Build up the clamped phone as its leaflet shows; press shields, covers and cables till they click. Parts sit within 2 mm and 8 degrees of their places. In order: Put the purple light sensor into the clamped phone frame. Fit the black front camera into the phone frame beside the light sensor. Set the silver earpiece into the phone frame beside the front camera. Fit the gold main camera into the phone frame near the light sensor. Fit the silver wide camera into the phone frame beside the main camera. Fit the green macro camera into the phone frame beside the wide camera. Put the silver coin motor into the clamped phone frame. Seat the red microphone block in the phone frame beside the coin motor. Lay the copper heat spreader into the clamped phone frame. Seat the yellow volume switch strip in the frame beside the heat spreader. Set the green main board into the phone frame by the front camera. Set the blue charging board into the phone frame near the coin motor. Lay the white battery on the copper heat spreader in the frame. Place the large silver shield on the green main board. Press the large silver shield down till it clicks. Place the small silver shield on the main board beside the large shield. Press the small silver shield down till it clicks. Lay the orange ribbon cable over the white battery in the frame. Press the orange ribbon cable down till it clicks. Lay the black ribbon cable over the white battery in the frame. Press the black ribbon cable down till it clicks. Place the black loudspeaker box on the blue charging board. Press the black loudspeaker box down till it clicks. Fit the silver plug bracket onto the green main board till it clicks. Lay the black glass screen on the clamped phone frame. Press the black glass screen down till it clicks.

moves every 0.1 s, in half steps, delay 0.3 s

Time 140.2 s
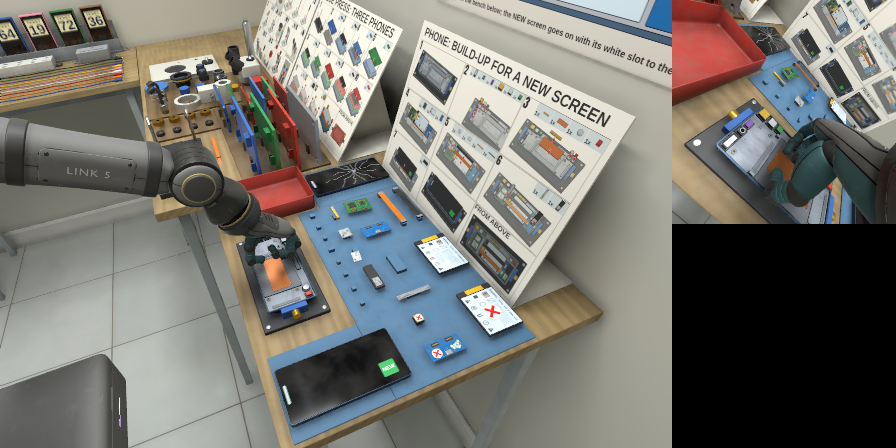C542 R468621364484599493591517538013t514521591i514557591m505536562e391540318

hold
hold
hold
R503498493502500496500
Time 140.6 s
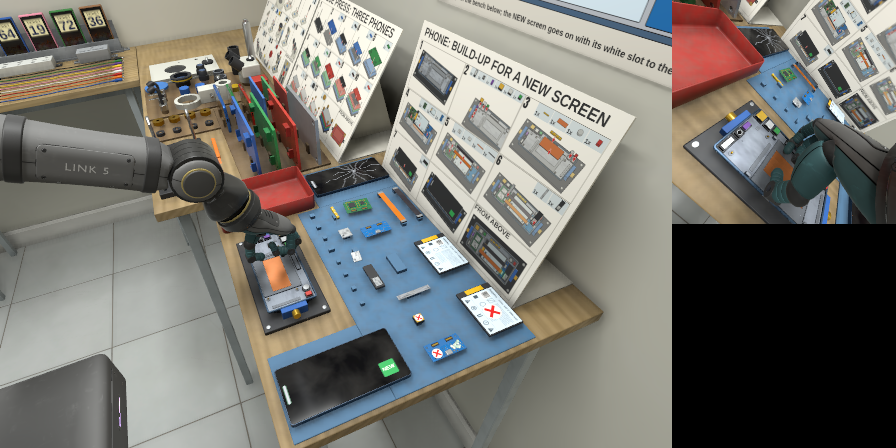C542 R468619364484599493591517538013t514521591i514558592m505536562e390539318

R506498484505500492500
R511494469509500485500
R516492459510500479500
R514492460509500477500
R511494469505500482500
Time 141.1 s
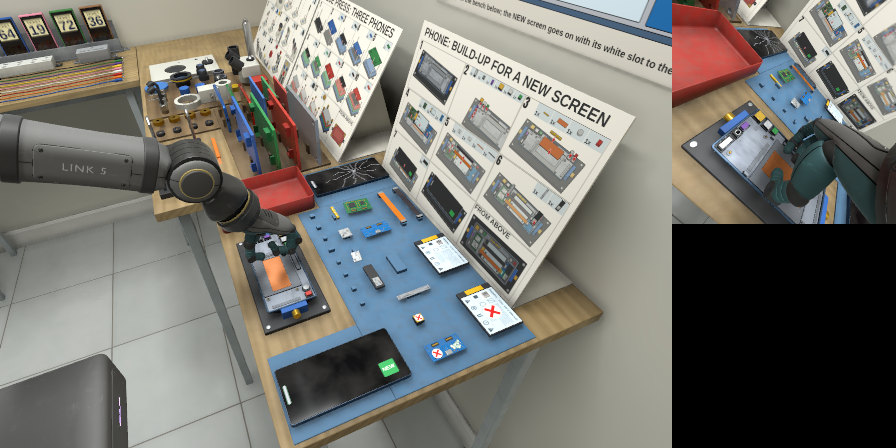C542 R469619362488599495592513538014t514521591i514558592m505536562e389538316

R506496484
hold
R502500496
hold
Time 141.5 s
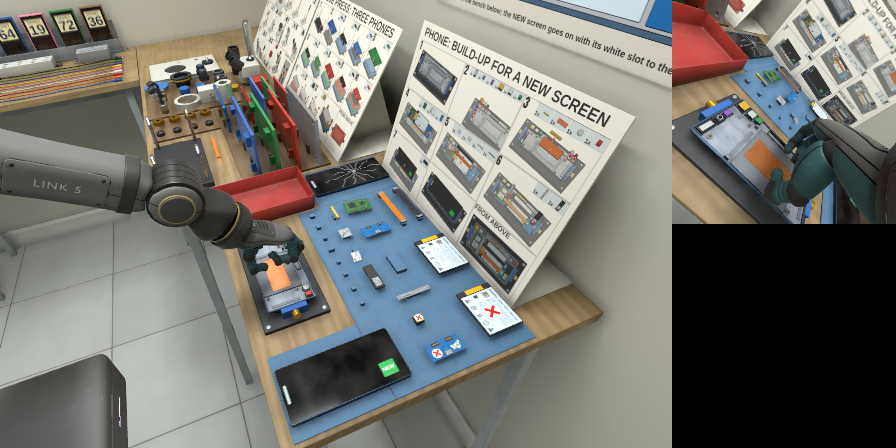C542 R471618357499600499592501538014t514521591i514558592m505536562e387534312

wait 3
B501501499
R495498496 B503501499
R487500492 B507502499
R481500486 B511502499
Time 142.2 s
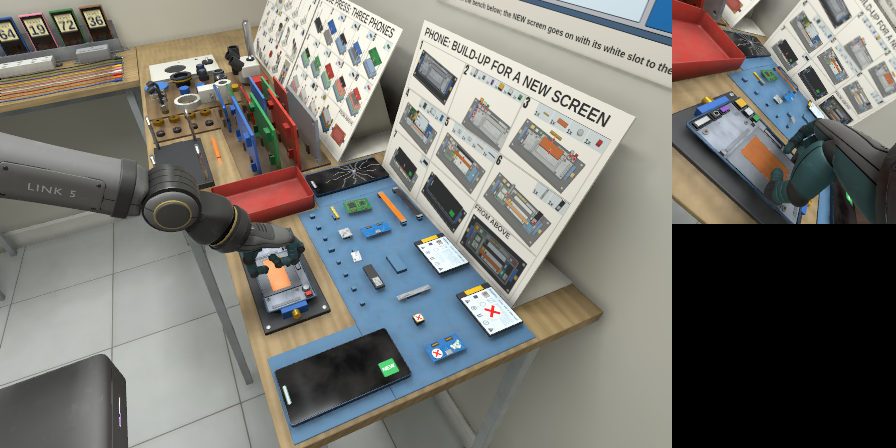C542 R472618356500600499592500538014t514521591i514558592m505536562e387534312

R479500483500498500500 B513503499
R477500484 B513503499
R477500484 B512503499
R481500486 B510502499
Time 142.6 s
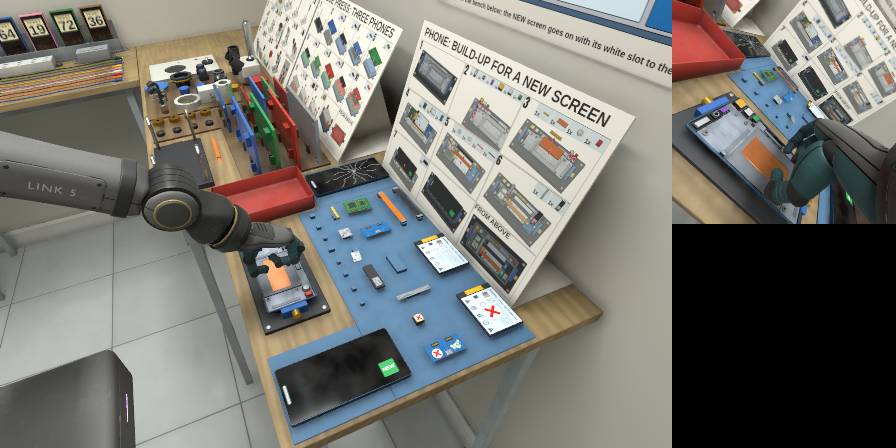C542 R472618356500600499592500538014t514521591i514558592m505536562e388533312

R489498490 B507501499
R494498494
hold
hold
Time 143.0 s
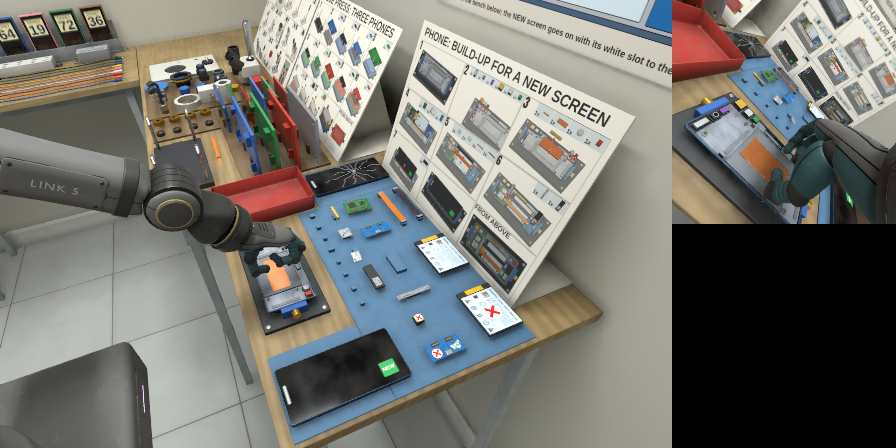C542 R472618356500600499592500538014t514521591i514558592m505536562e389532312

hold
Rt500499500
R504500502500496500500t499494500i499506500
R507500507500490500500t499491500i499508500
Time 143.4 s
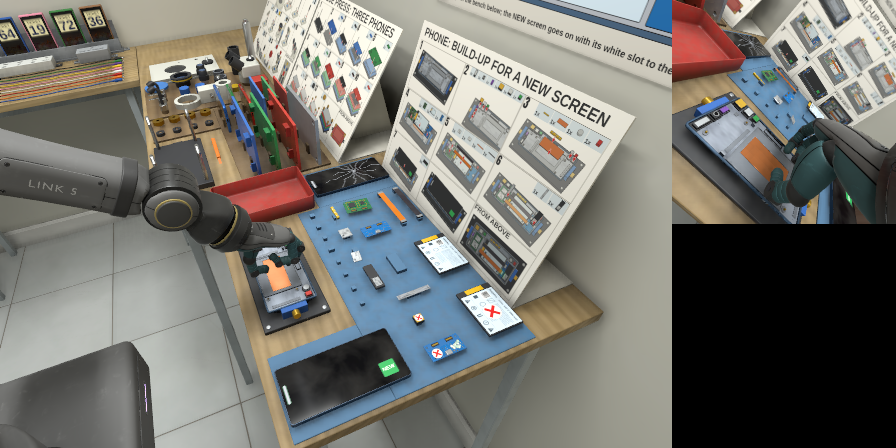C542 R472618356500600499592500538014t514521591i514558592m505536562e388532312

R514500522500476500500
R522502538498460501500
R533502555499444503500
R538498566501432502500e649456480
R542492573503428501500e632480491
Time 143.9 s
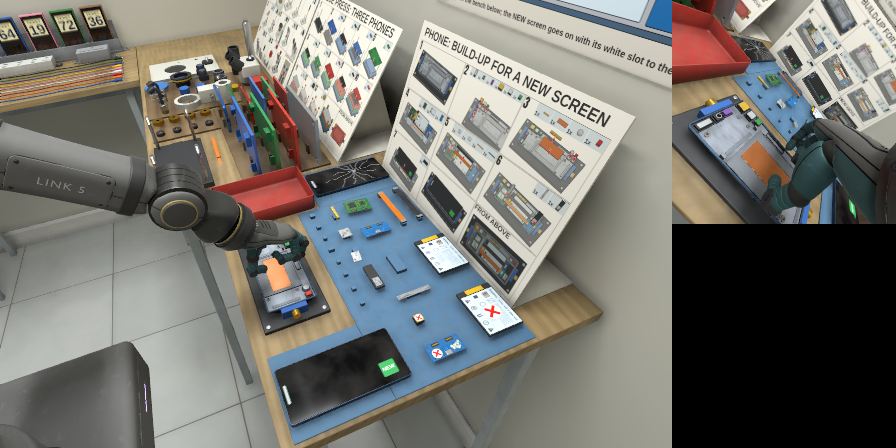C542 R473618359500600498587501549026t513513591i513566592m505536562e396528311

R543490574504426500500e596508516
R543494574503424501500e564536544
R543496574503424501500e547556565
R542498575503424501500e539576575
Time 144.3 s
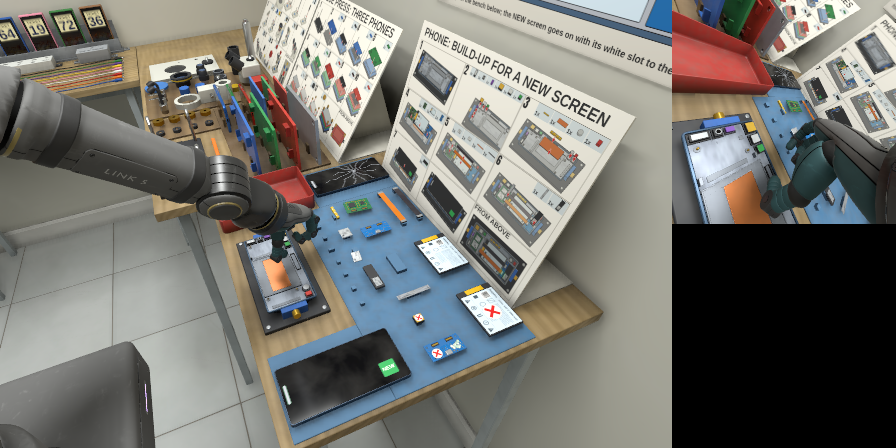C542 R480618371500600498560501580026t513512591i513566592m505536562e419524310

R541498574503424501500e543590577
R541500574503424501500e554604572
R541502571500426500500e568616561
R537512564500432500500e581618540
